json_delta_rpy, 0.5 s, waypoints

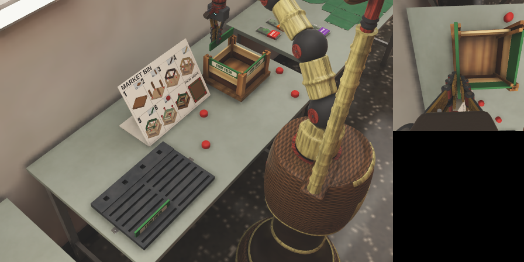R 670 -390 1029, 1 4 -100, -99 15 0, 7. Base. Camera -118 1140 2306, 34 -57 -75, -86 -50 0

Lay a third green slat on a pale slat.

{"arm": {"position": {"x": 2.2, "y": 5.0, "z": -12.6}, "grip": 0.00}}
